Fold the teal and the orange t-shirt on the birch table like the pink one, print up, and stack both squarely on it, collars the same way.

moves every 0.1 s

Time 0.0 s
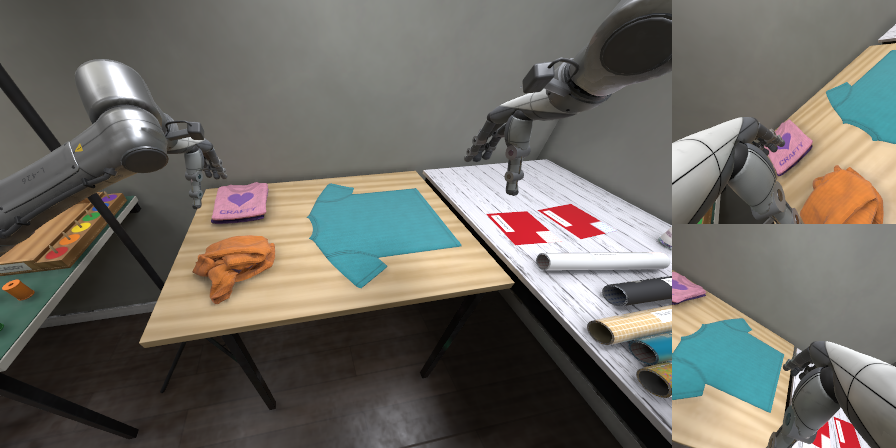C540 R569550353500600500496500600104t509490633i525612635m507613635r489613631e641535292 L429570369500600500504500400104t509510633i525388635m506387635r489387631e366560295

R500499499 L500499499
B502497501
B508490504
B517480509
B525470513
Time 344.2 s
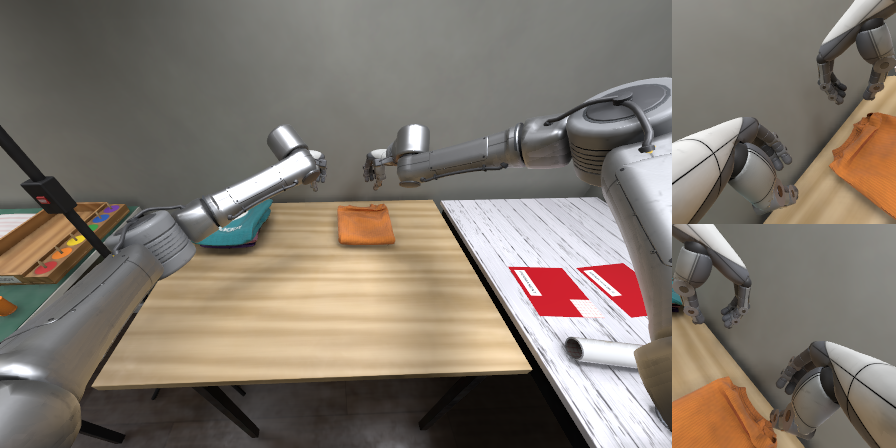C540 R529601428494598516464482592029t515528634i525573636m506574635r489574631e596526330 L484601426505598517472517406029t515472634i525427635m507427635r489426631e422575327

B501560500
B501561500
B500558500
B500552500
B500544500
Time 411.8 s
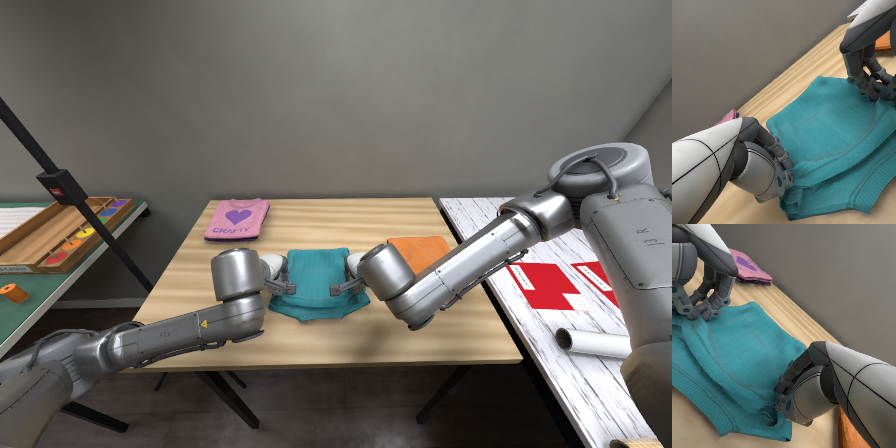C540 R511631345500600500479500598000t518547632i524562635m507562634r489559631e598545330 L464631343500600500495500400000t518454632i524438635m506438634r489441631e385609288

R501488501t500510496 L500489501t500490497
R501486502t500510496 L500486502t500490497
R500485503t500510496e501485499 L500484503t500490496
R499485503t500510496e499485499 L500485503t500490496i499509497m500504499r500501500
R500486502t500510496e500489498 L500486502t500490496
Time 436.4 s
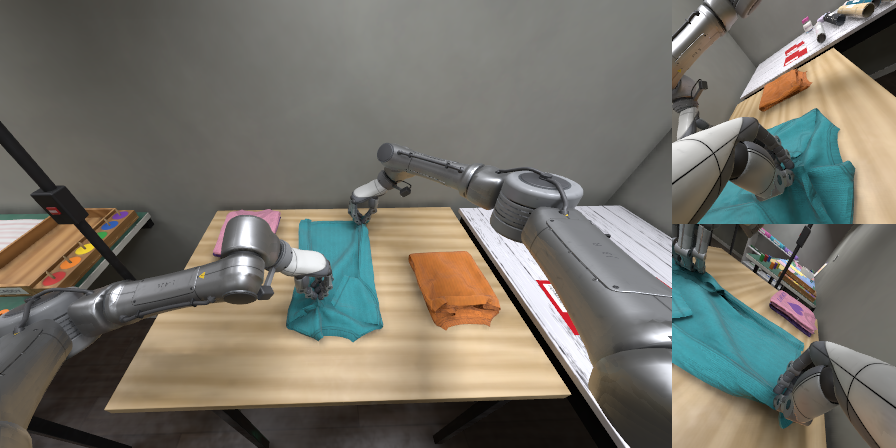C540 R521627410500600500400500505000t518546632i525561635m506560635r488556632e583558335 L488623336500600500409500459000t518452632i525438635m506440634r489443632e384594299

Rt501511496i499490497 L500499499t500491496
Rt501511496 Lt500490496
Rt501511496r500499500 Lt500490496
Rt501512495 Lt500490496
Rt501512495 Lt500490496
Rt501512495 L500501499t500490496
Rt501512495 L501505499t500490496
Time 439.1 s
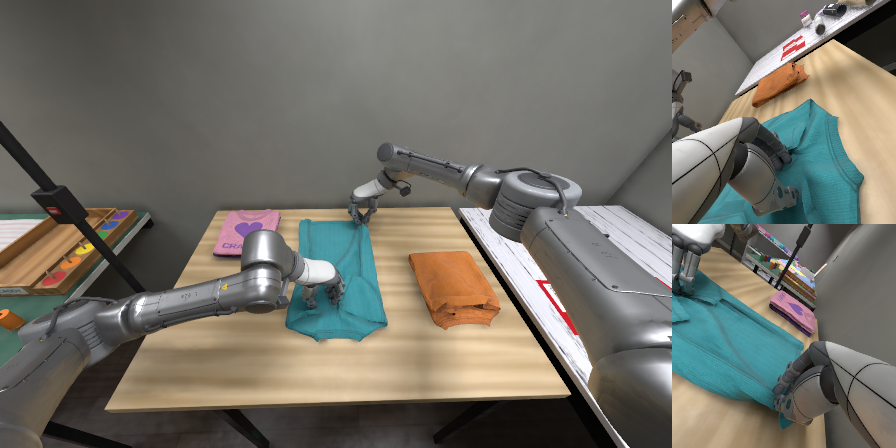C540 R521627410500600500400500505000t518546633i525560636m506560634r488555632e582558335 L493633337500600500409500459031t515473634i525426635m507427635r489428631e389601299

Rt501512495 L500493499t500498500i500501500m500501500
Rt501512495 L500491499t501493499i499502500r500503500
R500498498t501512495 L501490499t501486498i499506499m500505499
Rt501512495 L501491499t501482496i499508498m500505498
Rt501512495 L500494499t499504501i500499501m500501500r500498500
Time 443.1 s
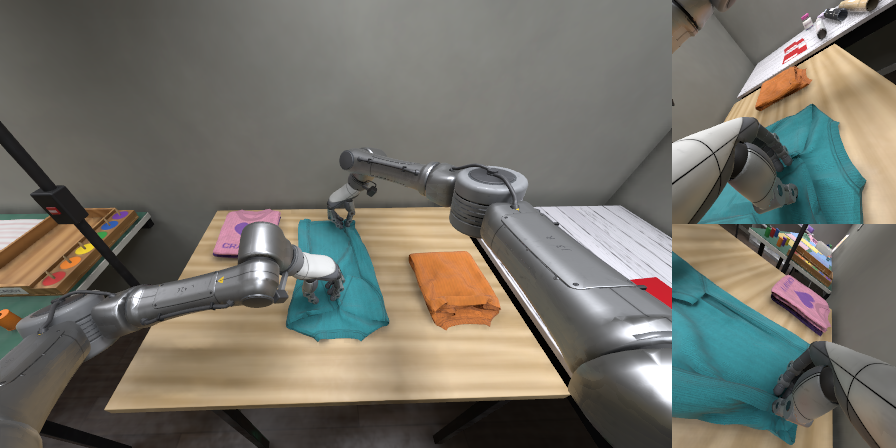C540 R506631410517599499402517505006t517540635i525562635m506562636r488562632e564557338 L493629337500600500409500459026t515471634i525429636m507429635r489428632e389598300

R497499498t500498500i500501500m500501500r500501500
R497498498t499497500i500504500m500503500r500503500e492498500
R497498498t499495500i500506500m500505500r500506500
R495497499500501501500m500506500
R493495499500501502500
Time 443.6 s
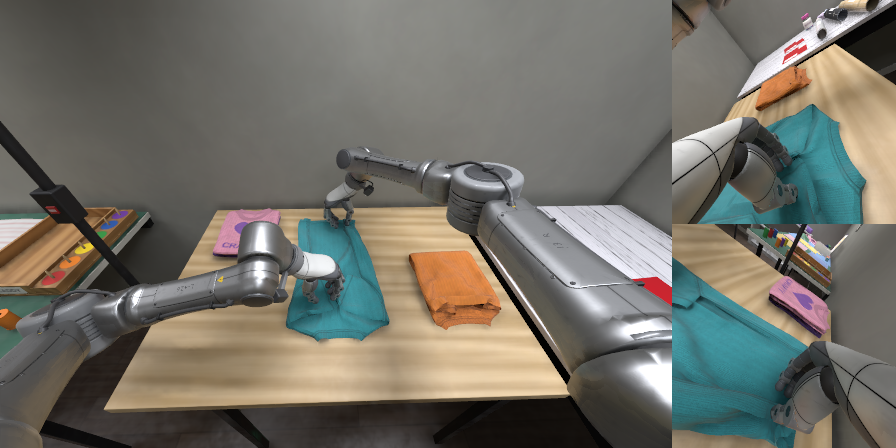C540 R504630410517599499402517505019t516533635i525569635m506568635r488569632e562556338 L493628337500600500409500459026t515471634i525429636m507429635r489428632e389598300

R491494498501502502500
R490493498501502503500
R489492499500502503500t500499500
R488492500500502503500m500499500
R486492500501502503500
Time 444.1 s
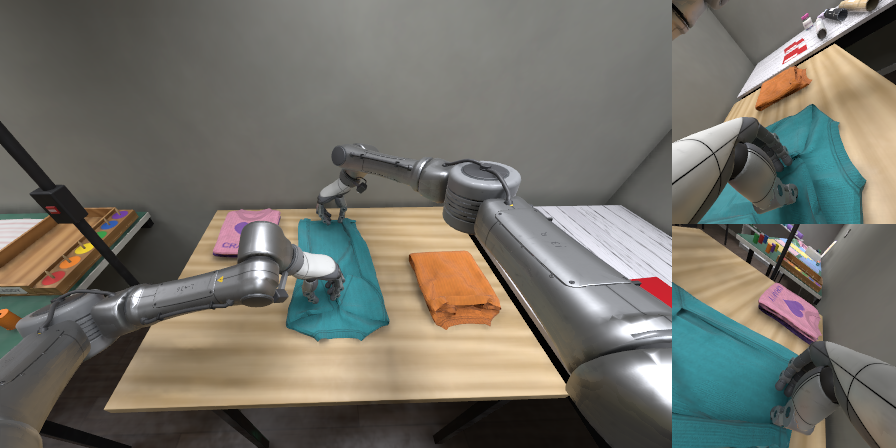C540 R497626410511599499401511509022t515532634i525570635m507570635r488570632e561555338 L493628337500600500409500459026t515471634i525429636m507429635r489428632e389598300

R484491499501502503500t500501500i500499500
R483490499501503503500
R483490500501503504500r500499500
R482492500501503504500
R482494499500503504500e484501500
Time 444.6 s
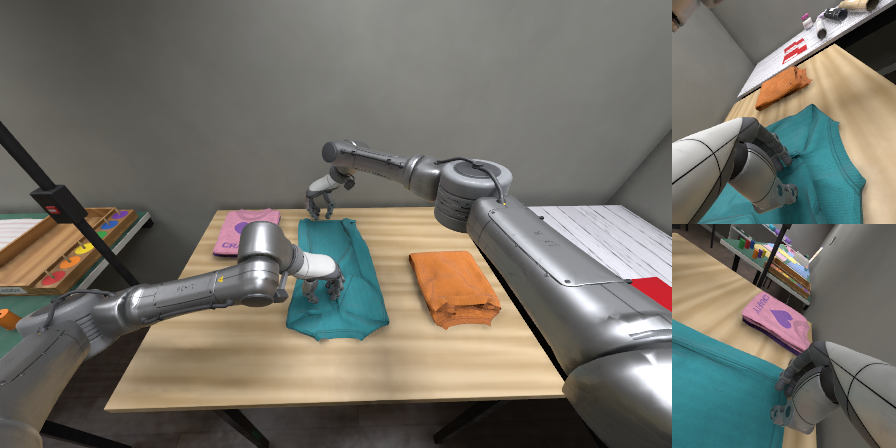C540 R486622411505600499401505514020t516533634i525569635m506569635r488569632e557554338 L493628337500600500409500459026t515471634i525429636m507429635r489428632e389598300

R482497498500502503500e482501499
R483499499501502502500e483503498
R484502499501502501500e482505497
R486503499501502501500e482506498
R487503498501502502500e485506499
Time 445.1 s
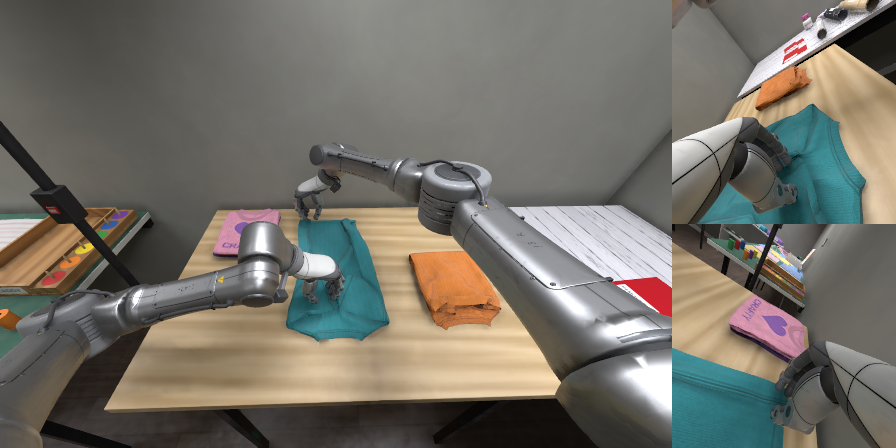C540 R477623411502600500402502518020t516533634i525569635m506569635r488569632e550555337 L493628337500600500409500459026t515471634i525429636m507429635r489428632e389598300

R489503498
R491504498500501501500
R491504497500501501500
R495502497
R499500498501501500500
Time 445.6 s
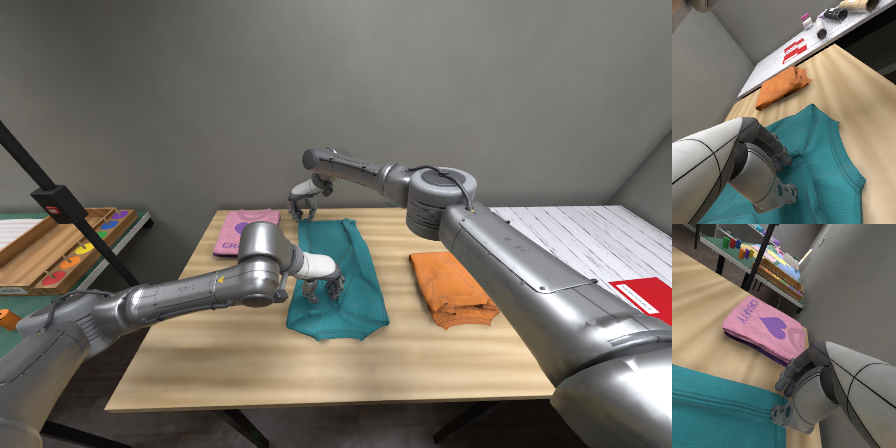C540 R472626411500600500402500520020t516533634i525569635m507569635r488569632e544557337 L493628337500600500409500459026t515471634i525429636m507429635r489428632e389598300

hold
hold
hold
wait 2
R502498497
hold
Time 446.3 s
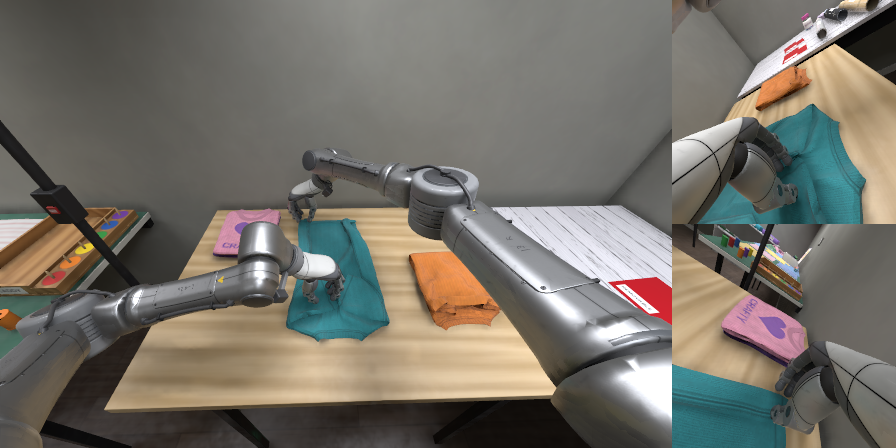C540 R472626411500600500402500521020t516533634i525569635m507569635r488569632e545557337 L493628337500600500409500459026t515471634i525429636m507429635r489428632e389598300

hold
hold
R503501498m500499500
R506504498t500501500i500499500m500498500r500499500
R507506498t500505499i500498500m500499500
R506507498t500501500i500499500m500499500
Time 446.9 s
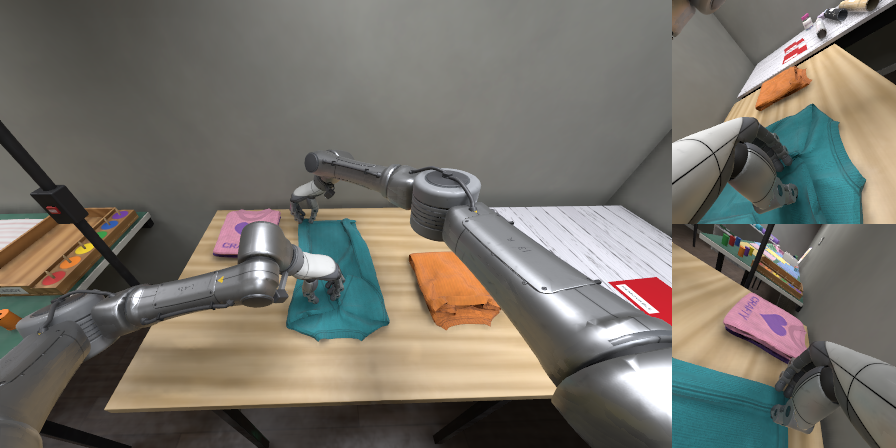C540 R474627411500600500402500521019t516533634i525568635m506568635r488568632e546558337 L493628337500600500409500459026t515471634i525429636m507429635r489428632e389598300

R504508498
R502508497
R501507497
R501505498
R501502498
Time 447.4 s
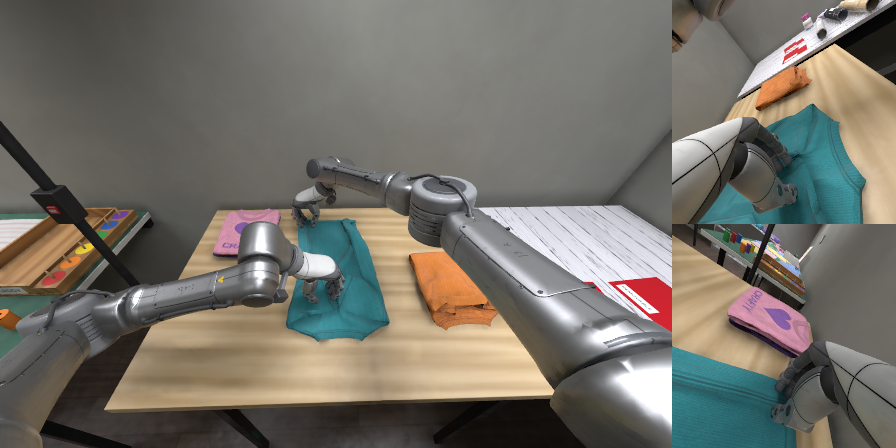C540 R475632411500600500402500521017t516534634i525567635m506567635r488568632e545561336 L493628337500600500409500459026t515471634i525429636m507429635r489428632e389598300

hold
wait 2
Rt500502500i500499500m500498500r500498500
Rt500504499i500498500m500499500r500495500
Rt501511497i499495499m500497499r500494500
Rt501516495i499491497m500495498r500495500
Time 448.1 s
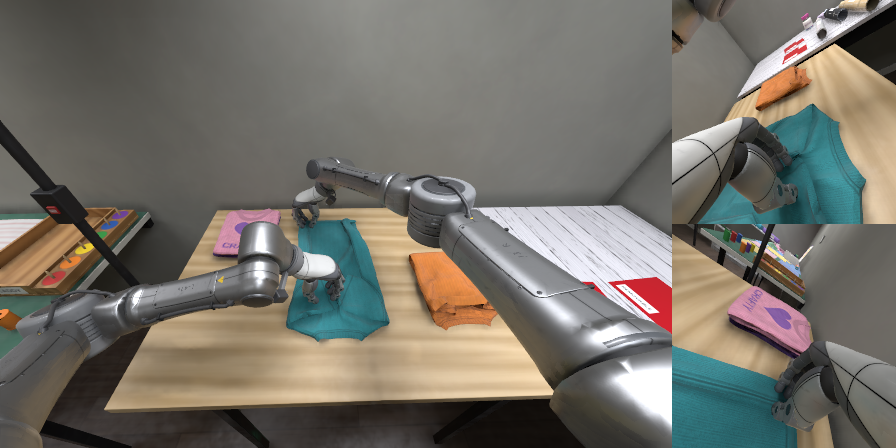C540 R475633411500600500402500521010t517539633i524565635m506565635r488563632e545562336 L493628337500600500409500459026t515471634i525429636m507429635r489428632e389598300

Rt501513495
Rt500508497i500495498
Rt499505498r500499500
Rt499504499m500499500
Rt499504499i499496499r500499500
Rt499504499m500499500
Rt499505499i499495499m500498500r500498500
Rt499505498
Rt499506498i499494498m500498500
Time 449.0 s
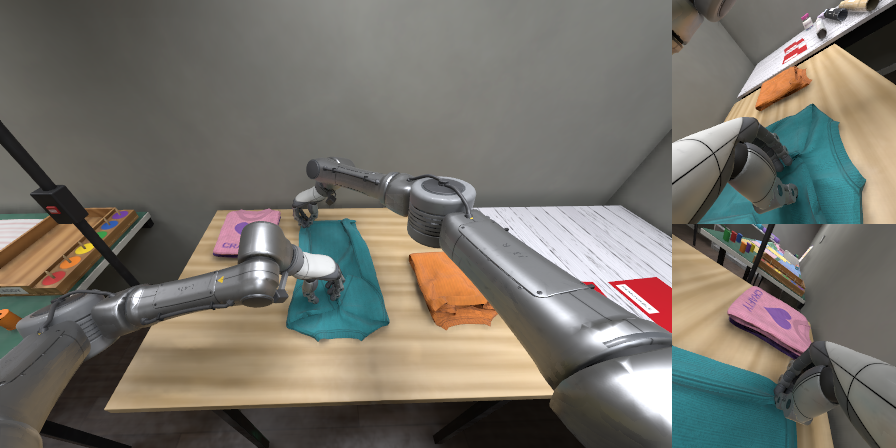C540 R475633411500600500402500521000t519550631i524560634m506559634r488559632e545562336 L493628337500600500409500459026t515471634i525429636m507429635r489428632e389598300

Rt500506498r500499500
Rt500506498r500499500
Rt500507497i499493498m500498499
Rt500507497r500499500
Rt500507498
Rt500507498r500499500
Rt500507497
Rt500508497i499492497m500498500r500499500
Rt500508497
R502496498500500501500t500508497
R504492498t500508496r500499500
R505490497500500501500t500508496m500498499
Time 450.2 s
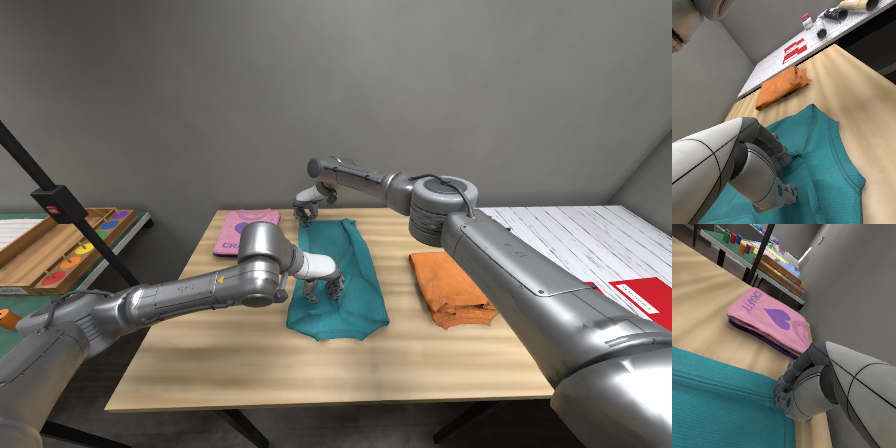C540 R475631411500600500402500521000t519550632i524560635m507557634r488556632e547561337 L493628337500600500409500459026t515471634i525429636m507429635r489428632e389598300

R505490497501500502500t500508496i499491497
R507492498501500503500t500508497 L501499499
R509493498t499494503i500499500m500499501r500496500
R511495498500499503500t499496503i500497500m500498501r500500499
R512496498501499504500i500496500m500498501e514502500
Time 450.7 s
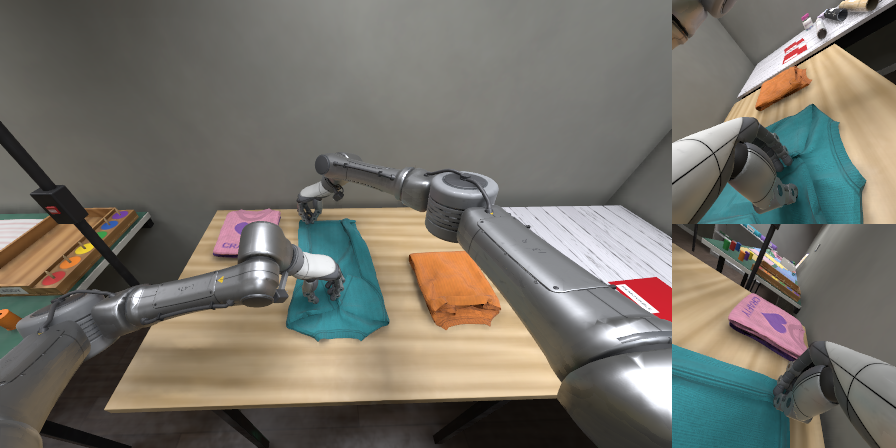C540 R479628411495600501402495520000t518546634i525559635m507556635r488553631e555560337 L493628337500600500409500459026t515471634i525429636m507429635r489428632e389598300

R515497498501499505500i500496500r500502500e515501501
R514497498501499505500t500506498i499497499m500498499e514504500
R511499498501499504500t500505499
hold
R502500499t500504499m500499500
